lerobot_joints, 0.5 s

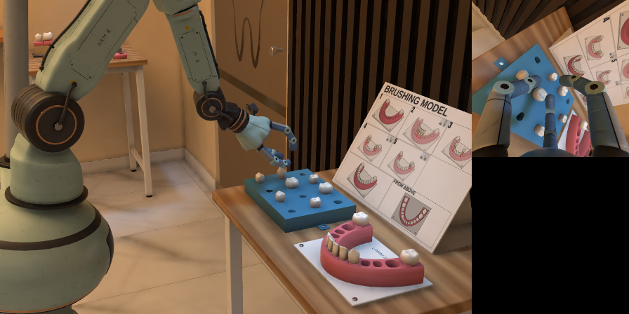R joints -12 27 129 24 -35 49, 540 66 113, 77 -6 -64, 26 -88 39, 34, tips 0 -25 147, 22 12 146, -21 12 146. Torso joints 281. Base. Camera -80 -1207 658, 33 87 -36, 93 -36 -2
{"j1.pos": -12.1, "j2.pos": 27.1, "j3.pos": 128.7, "j4.pos": 23.9, "j5.pos": -35.0, "j6.pos": 48.7, "grip.pos": 24, "thumb_x.pos": 0.0, "thumb_y.pos": -25.0, "thumb_z.pos": 146.5, "index_x.pos": 21.7, "index_y.pos": 12.4, "index_z.pos": 146.4, "middle_x.pos": -21.5, "middle_y.pos": 12.3, "middle_z.pos": 146.2, "t1.pos": 280.7, "forward.pos": 0.0, "left.pos": 0.0, "turn_left.pos": 0.0}

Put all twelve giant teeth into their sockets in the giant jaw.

{"j1.pos": -14.3, "j2.pos": 30.0, "j3.pos": 126.8, "j4.pos": 21.1, "j5.pos": -35.2, "j6.pos": 50.0, "grip.pos": 24, "thumb_x.pos": 0.0, "thumb_y.pos": -25.2, "thumb_z.pos": 146.5, "index_x.pos": 21.9, "index_y.pos": 12.7, "index_z.pos": 146.5, "middle_x.pos": -21.0, "middle_y.pos": 11.7, "middle_z.pos": 146.2, "t1.pos": 280.7, "forward.pos": 0.0, "left.pos": 0.0, "turn_left.pos": 0.0}
